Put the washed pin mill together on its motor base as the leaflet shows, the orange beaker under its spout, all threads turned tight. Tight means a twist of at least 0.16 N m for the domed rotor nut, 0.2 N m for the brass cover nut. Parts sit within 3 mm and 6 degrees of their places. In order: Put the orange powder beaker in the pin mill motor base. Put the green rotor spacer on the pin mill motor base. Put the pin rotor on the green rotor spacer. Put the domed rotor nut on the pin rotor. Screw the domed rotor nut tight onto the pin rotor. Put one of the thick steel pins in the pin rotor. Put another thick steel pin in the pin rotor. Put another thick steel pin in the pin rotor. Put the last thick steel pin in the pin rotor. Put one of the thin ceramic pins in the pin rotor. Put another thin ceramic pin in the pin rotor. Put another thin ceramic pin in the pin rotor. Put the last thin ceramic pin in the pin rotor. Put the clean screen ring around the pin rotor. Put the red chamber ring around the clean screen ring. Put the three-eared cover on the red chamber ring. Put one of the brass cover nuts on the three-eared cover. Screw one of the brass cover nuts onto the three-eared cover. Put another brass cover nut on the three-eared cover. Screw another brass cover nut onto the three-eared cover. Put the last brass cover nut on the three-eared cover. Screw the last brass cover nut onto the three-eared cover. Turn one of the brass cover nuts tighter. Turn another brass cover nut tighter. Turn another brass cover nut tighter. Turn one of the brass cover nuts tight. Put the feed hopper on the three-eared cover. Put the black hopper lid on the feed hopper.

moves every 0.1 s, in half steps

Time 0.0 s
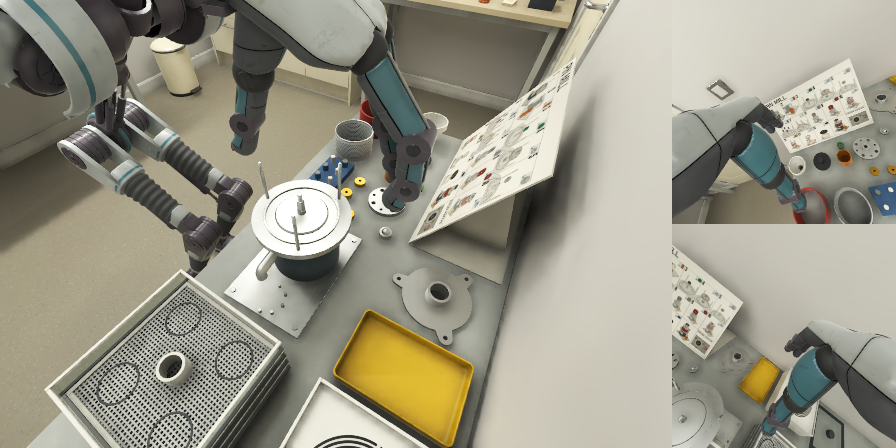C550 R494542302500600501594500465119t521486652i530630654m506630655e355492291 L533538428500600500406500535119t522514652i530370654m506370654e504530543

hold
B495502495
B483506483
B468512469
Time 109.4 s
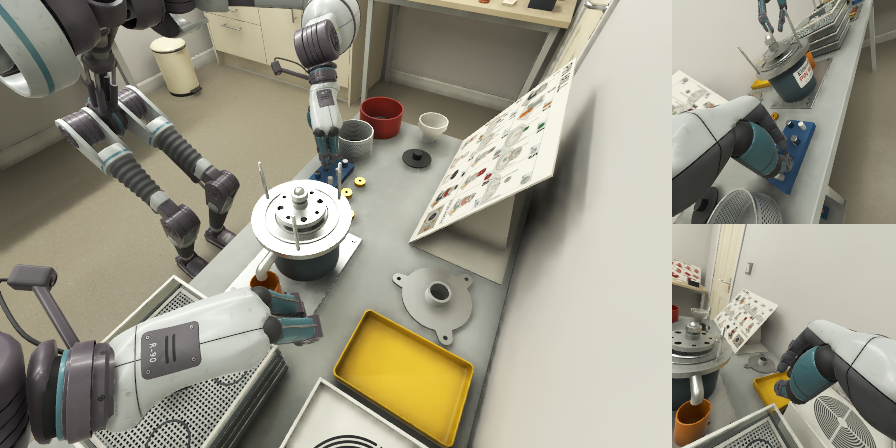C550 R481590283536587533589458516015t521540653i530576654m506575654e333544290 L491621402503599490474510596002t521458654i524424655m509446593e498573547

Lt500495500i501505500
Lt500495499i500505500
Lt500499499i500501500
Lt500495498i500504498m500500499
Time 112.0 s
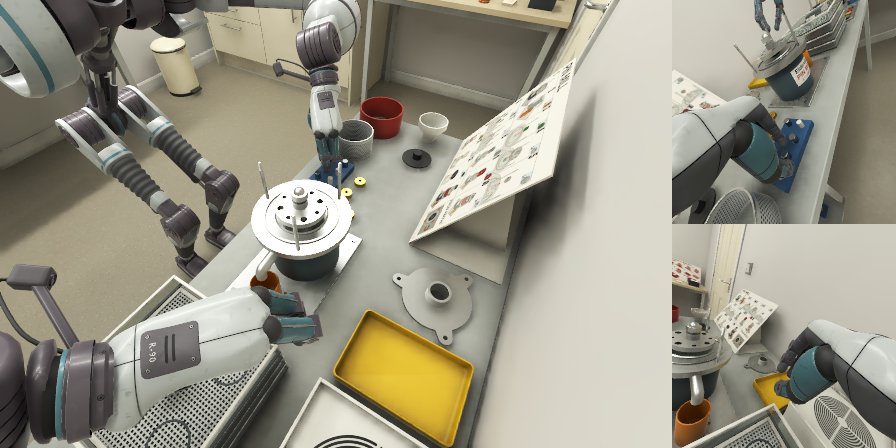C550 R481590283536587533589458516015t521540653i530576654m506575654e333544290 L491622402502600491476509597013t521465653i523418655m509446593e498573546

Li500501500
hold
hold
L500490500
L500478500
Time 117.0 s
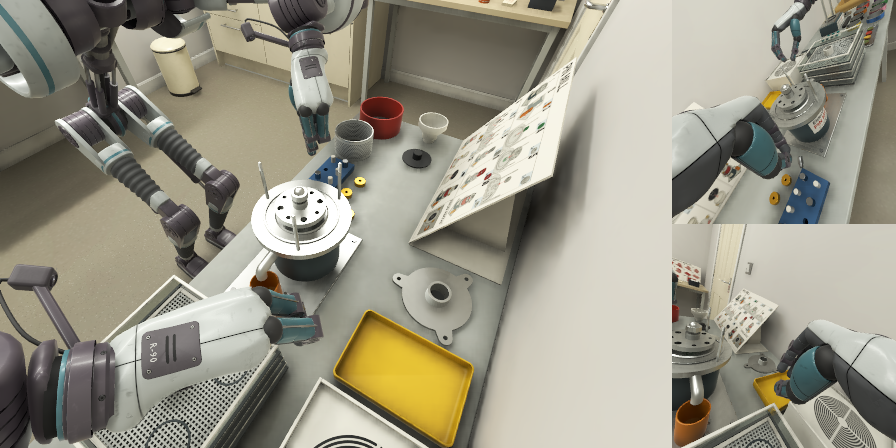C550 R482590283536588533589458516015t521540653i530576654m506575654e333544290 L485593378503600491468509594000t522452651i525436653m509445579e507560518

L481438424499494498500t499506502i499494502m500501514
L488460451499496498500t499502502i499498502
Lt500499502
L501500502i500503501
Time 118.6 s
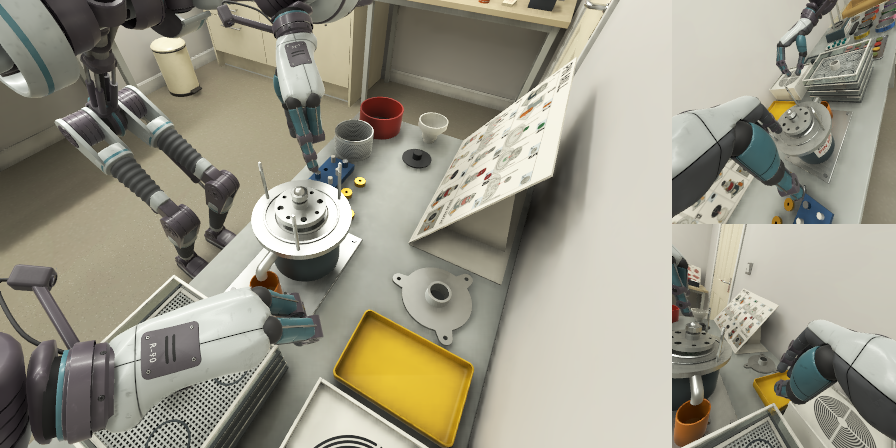C550 R481590283536587533589458516015t521540653i530576654m506575654e333544290 L483585368504600491465510593074t522507654i522379655m509446592e508555505

hold
hold
hold
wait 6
L503498501t500497501i500503501
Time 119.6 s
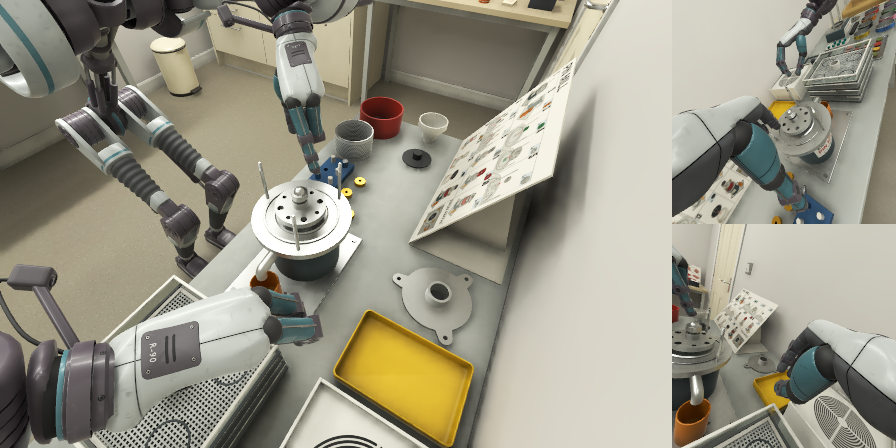C550 R481590283536587533589458516015t521540653i530576654m506575654e333544290 L483585368504600491465510593085t522514652i522371653m509445593e508555505

L510496509500506500500t500492502i500510502
L519494520500514500500t500489501i500513501
L524494525503522501500t499488500i499513500
L525496524503530501500t499490500i499510500
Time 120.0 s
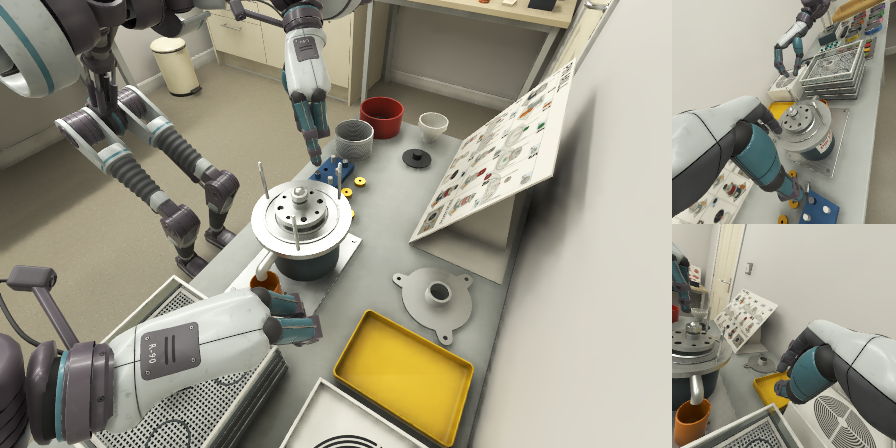C550 R481590283536587533589458516015t521540653i530576654m506575654e333544290 L486584371503600491474509596066t522502654i522385654m509445593e507556510

L524498520503536501500t500491499i500510500
L524502520501538502500t500490500i500510496
L525502518500538500500t500491497i501510490
L525506518502540499500t501490492i502509486e498512512
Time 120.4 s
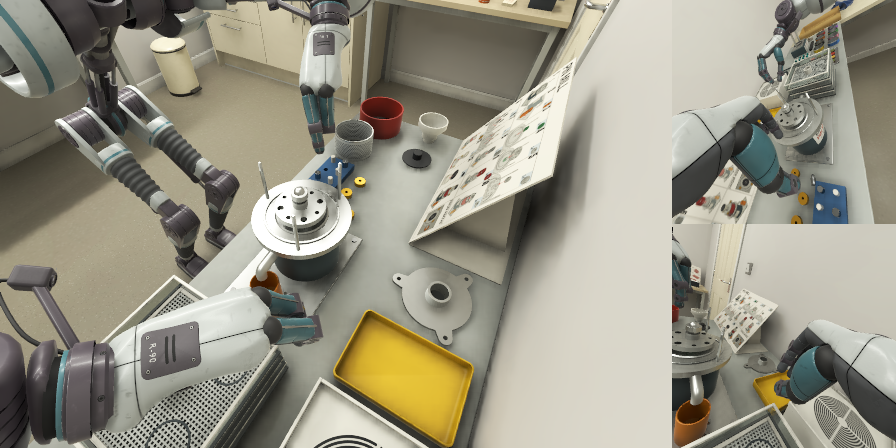C550 R481590283536587533589458516015t521540653i530576654m506575654e333544290 L491584375501600492501508600046t521489653i522400650m509445593e507559515

L524510516503540501500t503489484i503509486e499512503
L524512516503538501500t502491484i502509491
L521518515503538501500t501493489i502509496
L518522512504538498500t500493495i501509499
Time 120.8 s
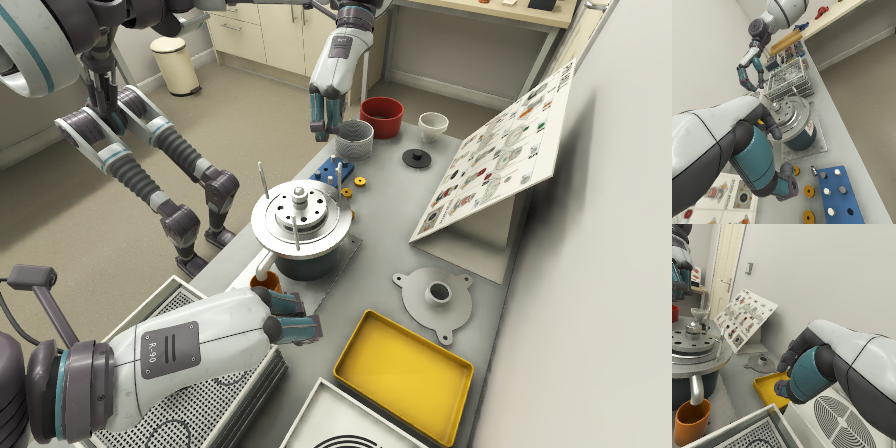C550 R481590283536587533589458516015t521540653i530576654m506575654e333544290 L495586379498600493529507595027t524476635i525412636m509445593e507563515

L517524508504538498500t500491498i501505500
L513526505502540499500t500492499i500503500
L508528503502540499500t500504501i500501499
L506530499504538498500t501502499i501505498m500500497e502512464
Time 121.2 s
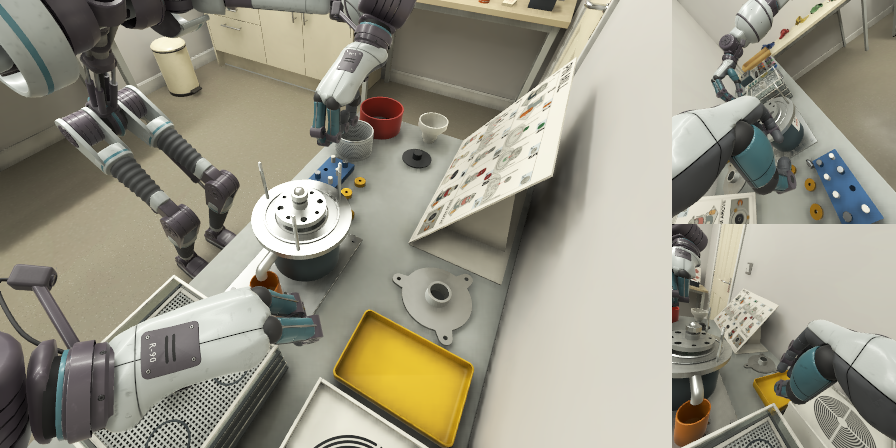C550 R481590283536587533589458516015t521540653i530576654m506575654e333544290 L498591380498600495552506585016t524468633i526417635m509445593e507568510

L503530497504538498500t500500499i500501500m499500500e502510458
L500528496504538498500t500496500i500499501m500500501e500512459
L498528494502538499500t500496500e499512457
L498528494502538499500t500499500i500501500
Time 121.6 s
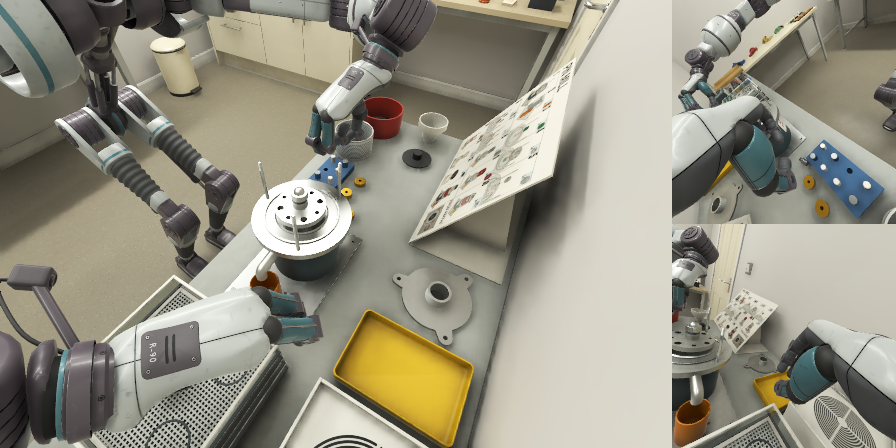C550 R481590283536587533589458516015t521540653i530576654m506575654e333544290 L498597380497600497576504565016t524468633i526418635m509445593e507571502

L495530493502538499500t500497498i500504498m500500497
L494530492503538497500t500498500i500499500m499500500
L493528490503538497500m500500501
L492526491501540497500t500500501
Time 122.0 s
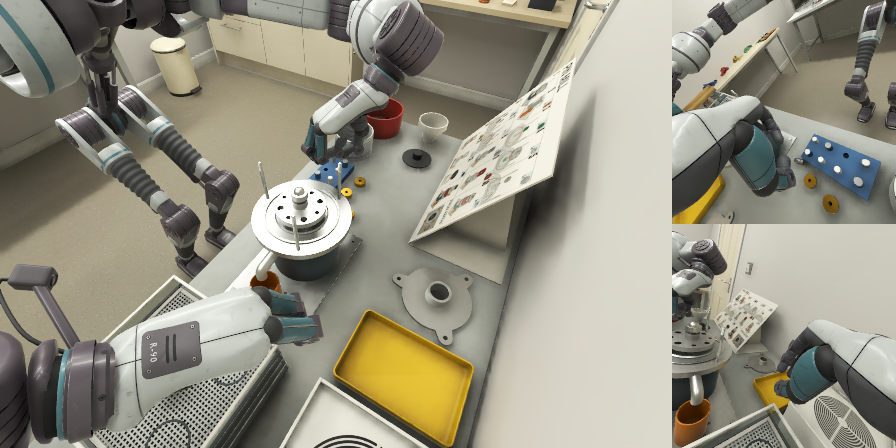C550 R482590283536588533589458516015t521540653i530576654m506575654e333544290 L498603378498600498590502544013t524466633i526419635m508445592e506574492

L492526491502540499500e495502452
L489526489501538497500e495498452
L489524489501534497500
L489524489501528497500
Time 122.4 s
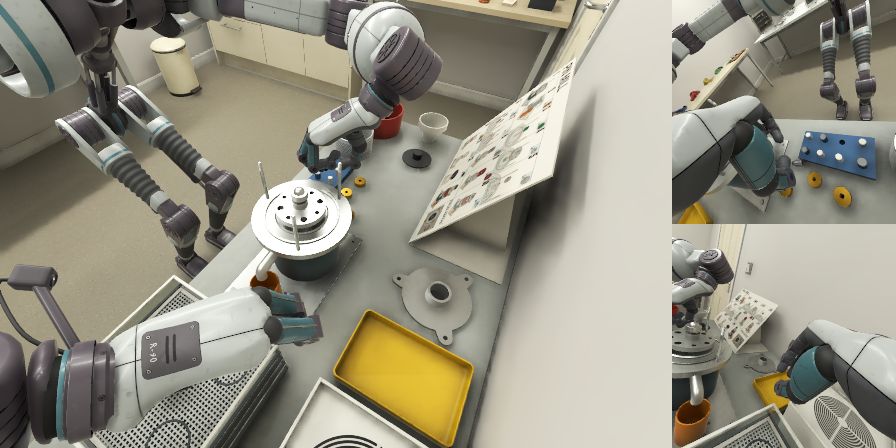C550 R482590283536587533589458516015t521540653i530576654m506575654e333544290 L495609376499600499599501514014t524466633i526418635m509445593e505575483

L489526489501520497500
L489522489502514499500
L492514492
hold
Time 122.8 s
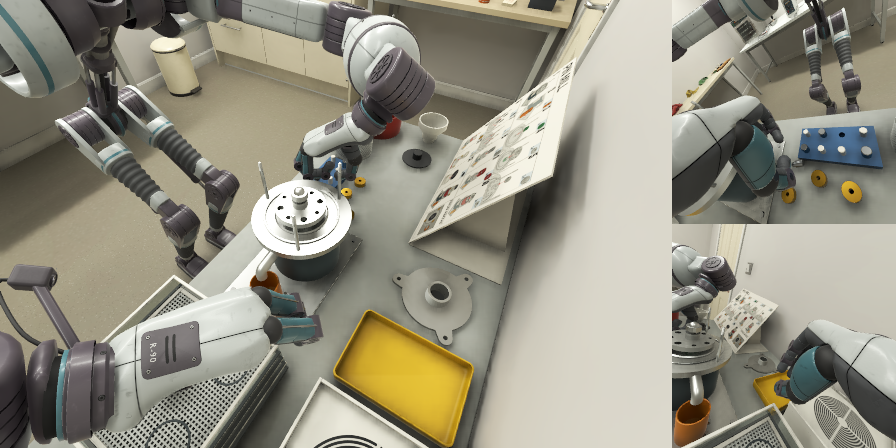C550 R481590283536587533589458516015t521540653i530576654m506575654e333544290 L493614374499600500600501503014t524466633i526418635m509445593e504576477

hold
hold
hold
L500486500
L500470500t500498500i500502500
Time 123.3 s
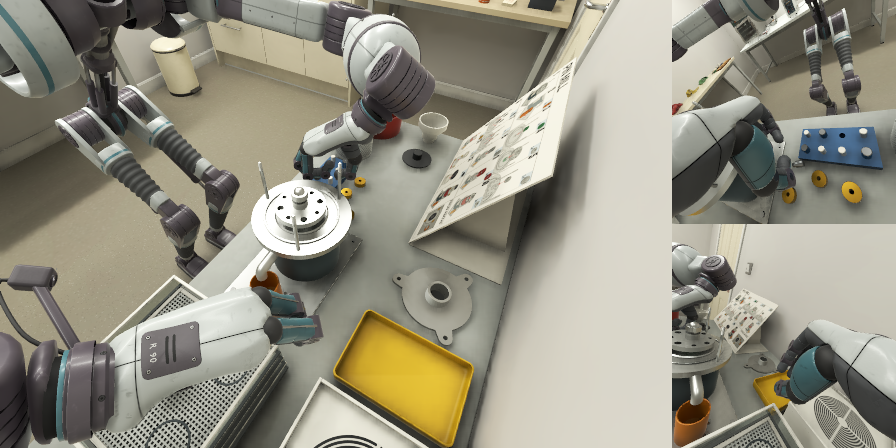C550 R482590283536587533589458516015t521540653i530576654m506575654e333544290 L493612374499600500600501504014t524466633i526418635m509445593e504576477

L500452500499496498500i500501500m500500499e504472500
L499444498500492500500t500496499i500504499m500500497e505468502
L498446496500480500500t500501500i500501500m500501500e505474513
L500458496501468502500t500498499i500503499m500500499e506484525
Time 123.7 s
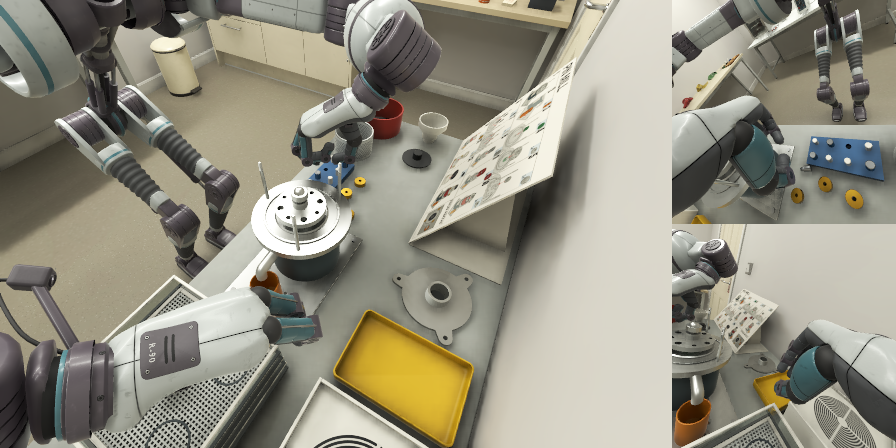C550 R481590283536587533589458516015t521540653i530576654m506575654e333544290 L493601374500600500599500514010t524464633i526421635m509446592e505571478

L500468496499462503500t500501501i500499501m500500501
L499474494499462503500m500500501
L499478492498462501500
L500478489498462501500
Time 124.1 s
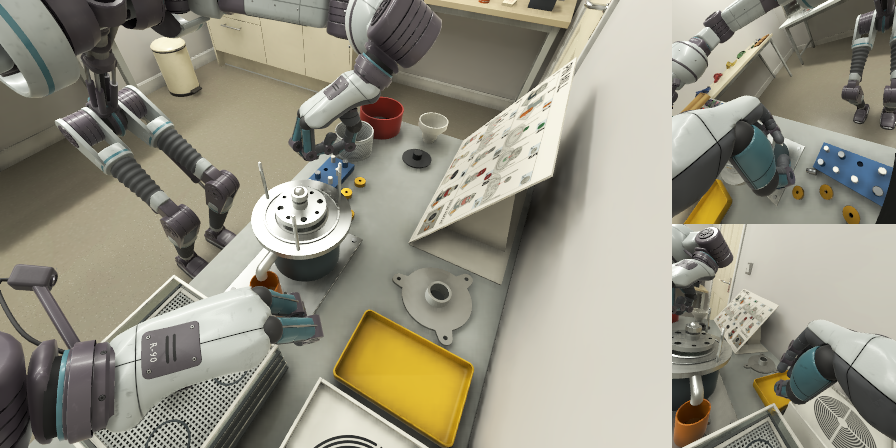C550 R482590283536587533589458516015t521540653i530576654m506575654e333544290 L493595372499600500591501541010t524464634i526420636m509446593e506569484

L499480487498462501500e504490531
L498480486498460501500e505486526
L500482485498460501500e504490524
L501484482498462501500e503490523
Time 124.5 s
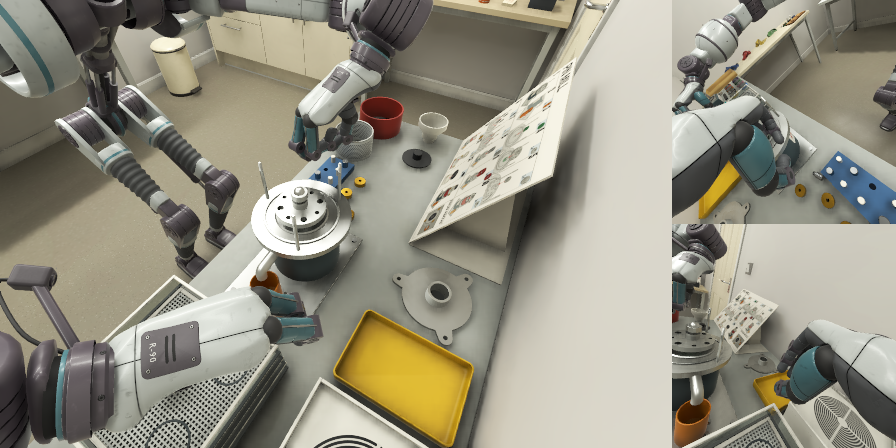C550 R481590283536587533589458516015t521540653i530576654m506575654e333544290 L493591369499600499576502565010t524464634i526420636m509446593e507566490

L505490481498462501500e502490521
L506496482498462501500e502492521
L511506489498462501500e502498525
L514514496498462501500e502500536
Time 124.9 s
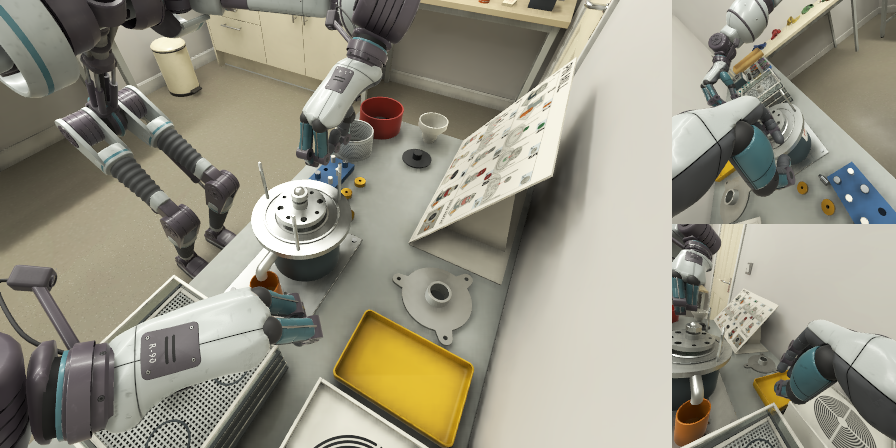C550 R481590283536587533589458516015t521540653i530576654m506575654e333544290 L495591366499600498555502584010t524464634i526420636m509446593e507565494

L515518505496462500500e502498540
L512518508497462499500
L512516512497462499500
L510518513498462501500
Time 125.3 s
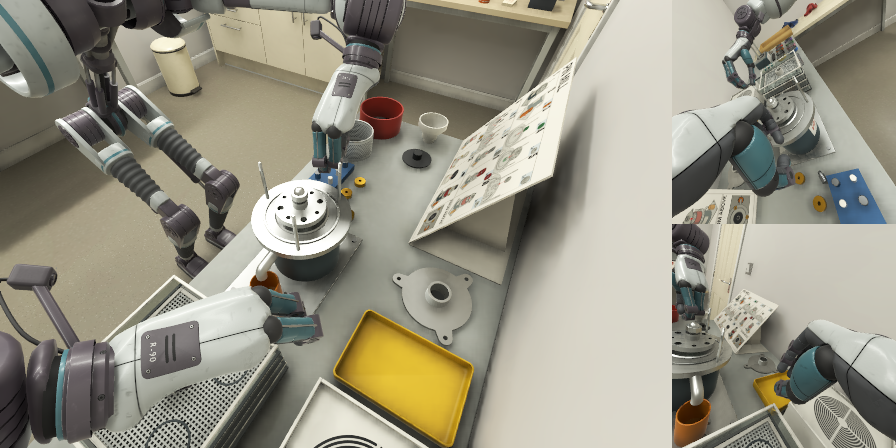C550 R481590283536587533589458516015t521540653i530576654m506575654e333544290 L497595367499600497530503595010t524464634i526420636m509446593e508564502

L511516515498462501500
L508516514497462499500
L506516515497462499500e499492538
L506516515497464499500e498490527
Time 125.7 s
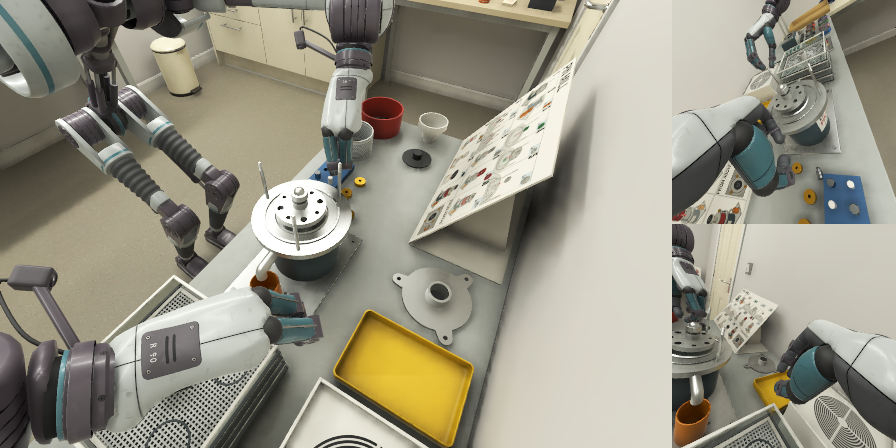C550 R482590283536587533589458516015t521540653i530576654m506575654e333544290 L499598370500600495502505600010t524464634i526420636m509446593e507564510

L504508509500478500500
L502504504500492500500
hold
hold
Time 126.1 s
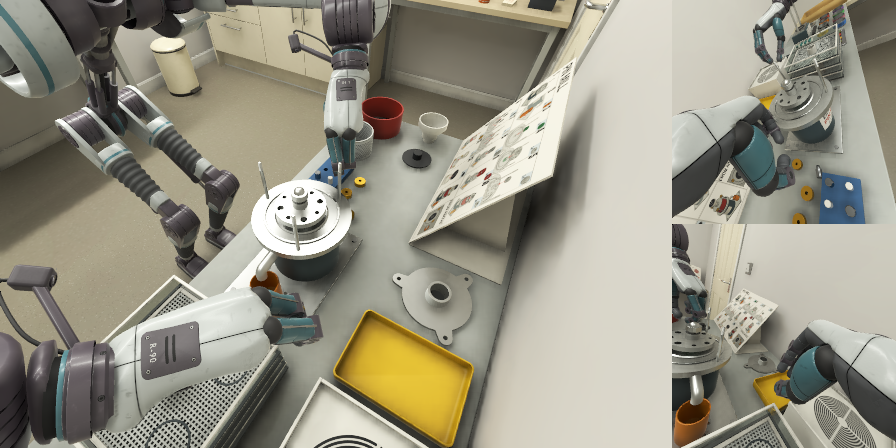C550 R481590283536587533589458516015t521540653i530576654m506575654e333544290 L499599371501600495495505600010t524464634i526420636m509446593e507563512

L502508506500484500500
L505514511500468500500
L504518516497462499500
L504518514497462499500
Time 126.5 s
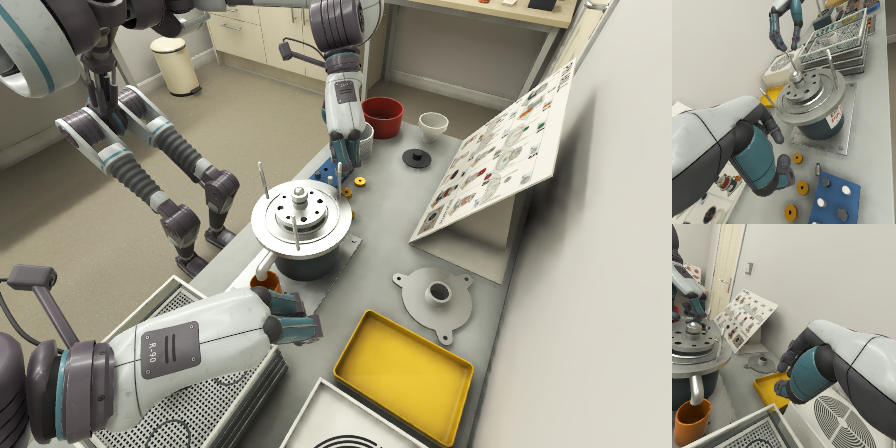C550 R481590283536587533589458516015t521540653i530576654m506575654e333544290 L500602373502600495474506596010t524464634i526420636m509446593e507563514

L504520514499462498500
L503518512499462498500e499502498
L500520511499462498500e500500496
L498520512499462498500
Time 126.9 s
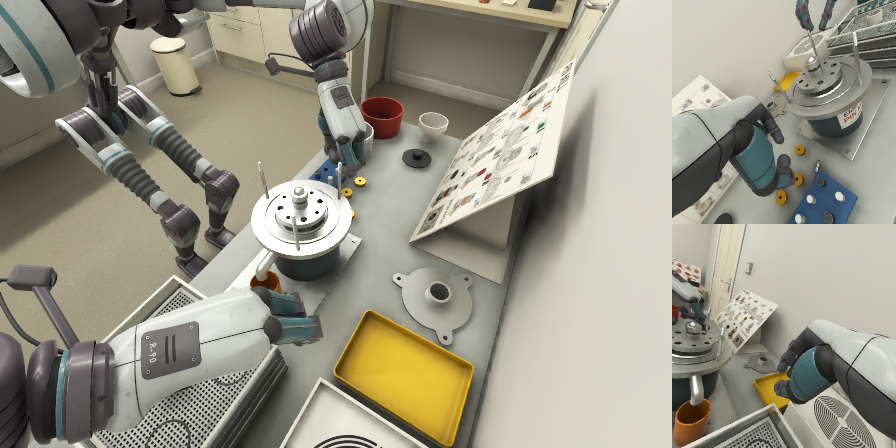C550 R481590283536587533589458516015t521540653i530576654m506575654e333544290 L501607376504600494448507585010t524464634i526420636m509446593e507564515

L498522510500462500500
L497522508499462498500
L495524504499462498500
L493524503499462498500e501510467
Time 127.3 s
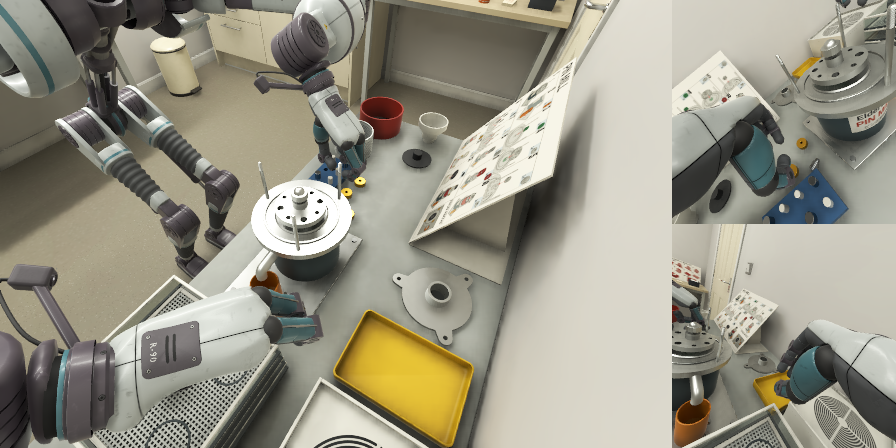C550 R482590283536587533589458516015t521540653i530576654m506575654e333544290 L500611378505600494427508567010t524464634i526420636m509446593e507568512

L492522501502462499500
L490522498502462499500
L488524497501462497500
L489524494501462497500
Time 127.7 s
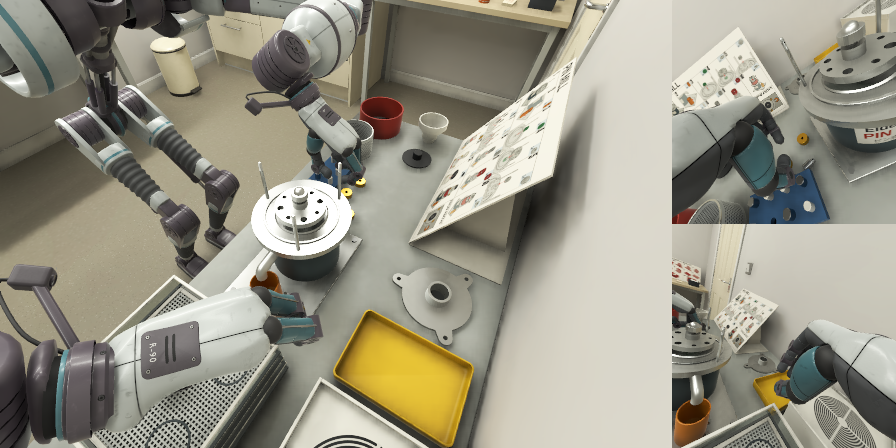C550 R481590283536587533589458516015t521540653i530576654m506575654e333544290 L498616378507600496411508544010t524464634i526420636m509446593e507571503

L488522492501462497500e498512440
L487520490502462499500e497510436
L485520489502462499500e494514435
L484522487502464499500e491518437
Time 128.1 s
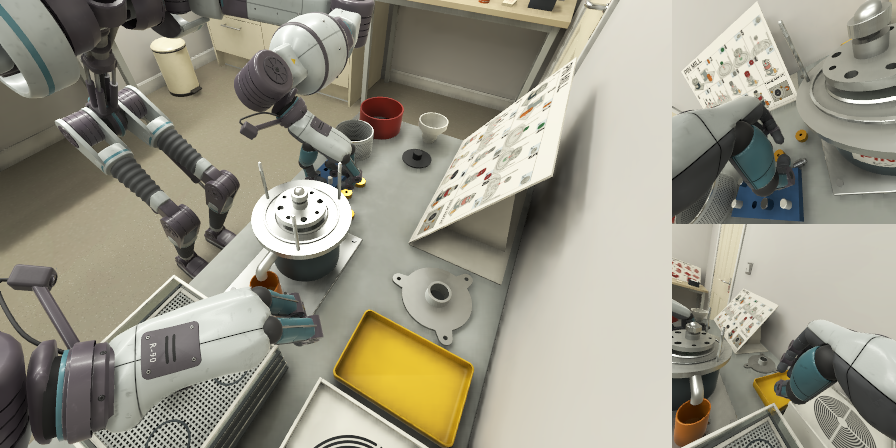C550 R481590283536587533589458516015t521540653i530576654m506575654e333544290 L496620376509600498402509518010t524464634i526420636m509446593e506574491

L480526484502470499500e491504439
L479528481502478499500e494486444
L485528485501488497500e497482462
L495524493e499484483
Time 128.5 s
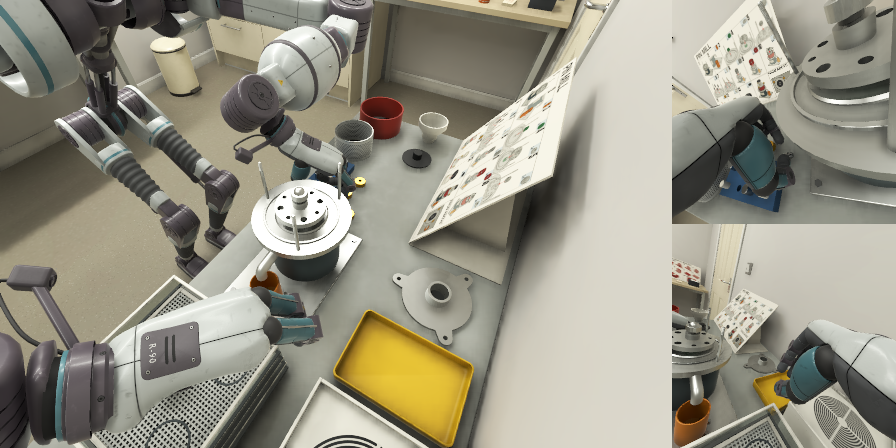C550 R481590283536587533589458516015t521540653i530576654m506575654e333544290 L493626373510599499401510504010t524464634i526420636m509446593e505573480

L500516500e500492496
L501504502501500502500e500498500
hold
hold
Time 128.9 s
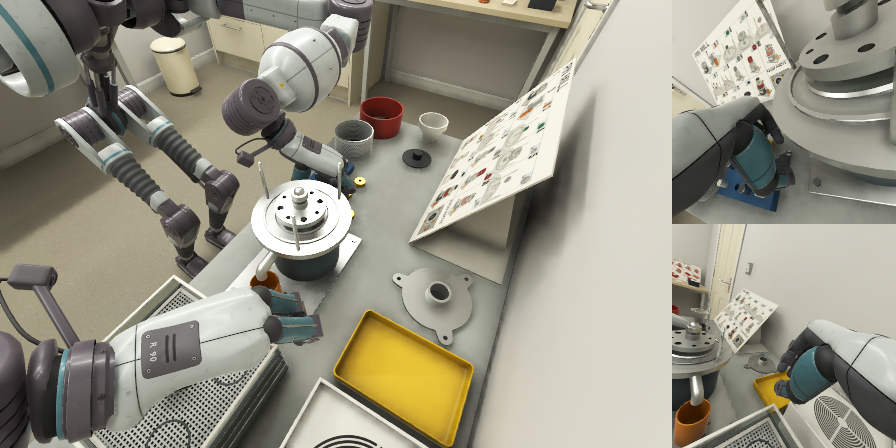C550 R482590283536587533589458516015t521540653i530576654m506575654e333544290 L493627373509600500401509504010t524464634i526420636m509446593e505572480

L499502498
L500506500
L500510500
L502512499
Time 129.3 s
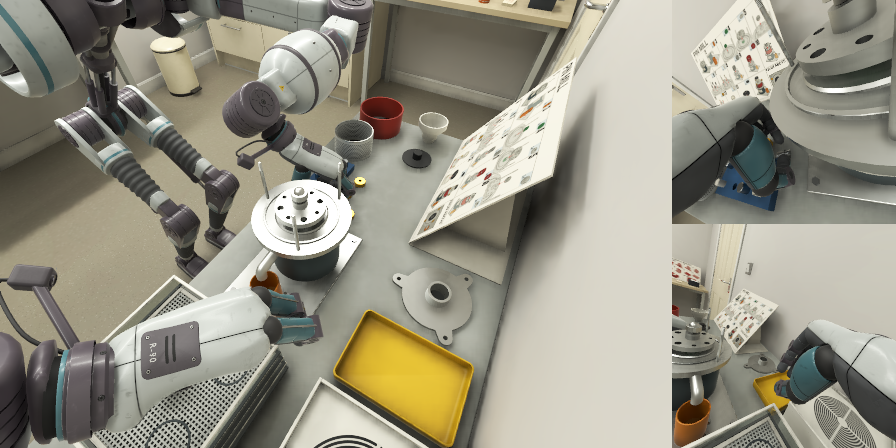C550 R481590283536587533589458516015t521540653i530576654m506575654e333544290 L493628373509600500401509504010t524464634i526420636m509446593e505573480

L502512499
L502510499
L500510500
L500510500
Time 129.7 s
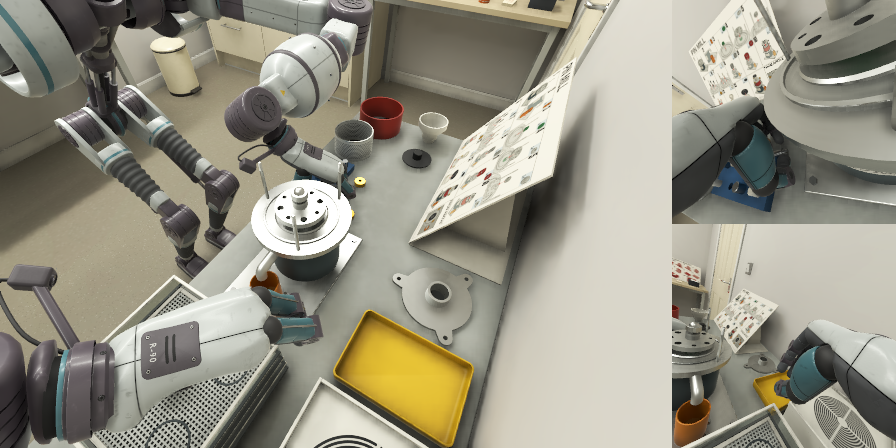C550 R481590283536587533589458516015t521540653i530576654m506575654e333544290 L493631373509600500401509504010t524464634i526420636m509446593e504574480

L500510500
L502506499
L500506500
hold
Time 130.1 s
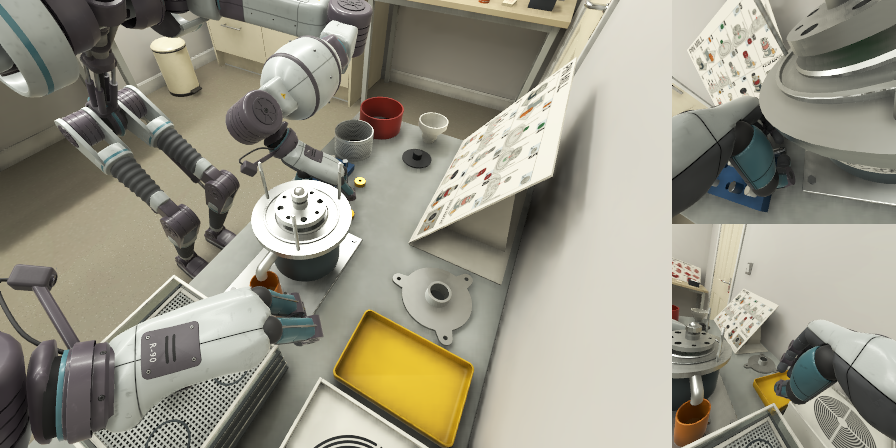C550 R481590283536587533589458516015t521540653i530576654m506575654e333544290 L493632373509600500401509504010t524464634i526420636m509446593e504575480

L500506500e502496499
hold
L500504500
L500504500
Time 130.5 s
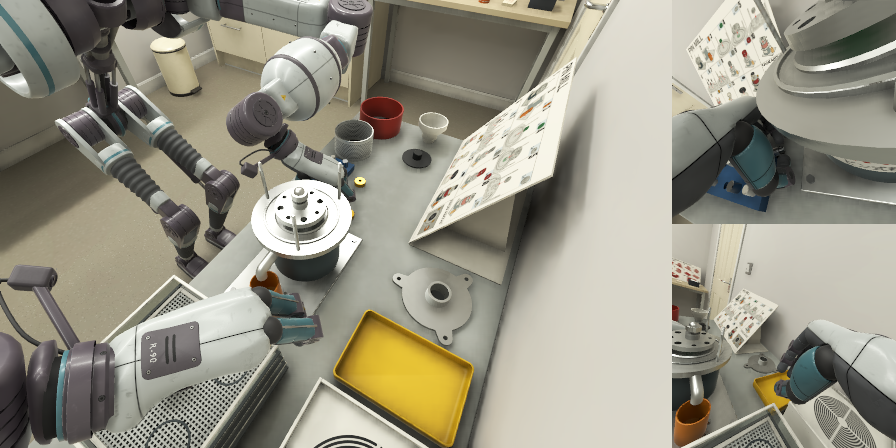C550 R481590283536587533589458516015t521540653i530576654m506575654e333544290 L493633372509600500401509504010t524464634i526420636m509446593e504575480

hold
L500500500
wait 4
Lt499500500
Lt499499500i500502500
L500500500500502500500t500495500i501505500
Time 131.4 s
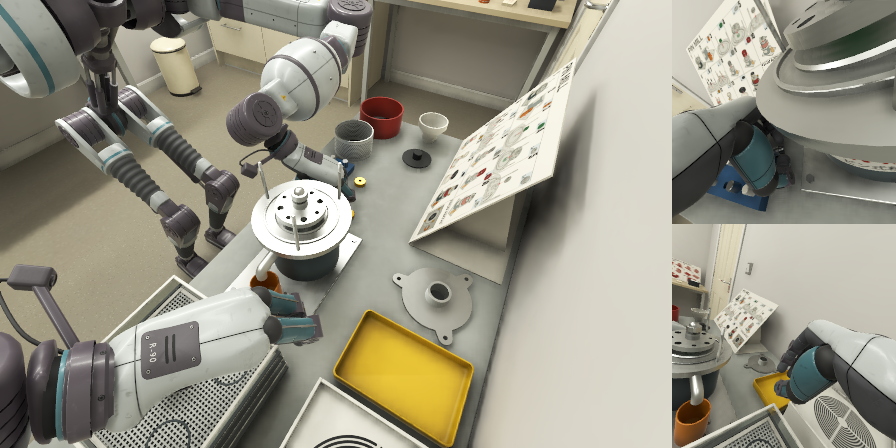C550 R481590283536587533589458516015t521540653i530576654m506575654e333544290 L493633372509600500401509504010t524464633i526420636m509446593e504575480

L500500500500504500500i500505500
Li500505500
Lt500498500i501505500
Lt500498500i501506500
